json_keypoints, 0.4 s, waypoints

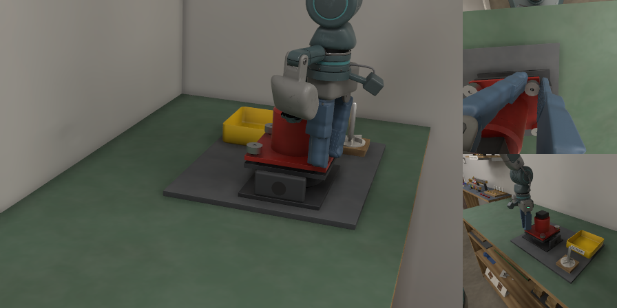R 508 153 90, 0 0 -100, 6 100 0, 24. Camera 40 1086 488, 53 -77 -36, -82 -58 4
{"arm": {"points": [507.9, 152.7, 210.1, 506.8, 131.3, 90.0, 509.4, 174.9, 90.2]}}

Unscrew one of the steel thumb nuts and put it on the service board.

{"arm": {"points": [503.0, 151.3, 209.9, 512.3, 126.5, 89.8, 492.3, 176.5, 90.0]}}
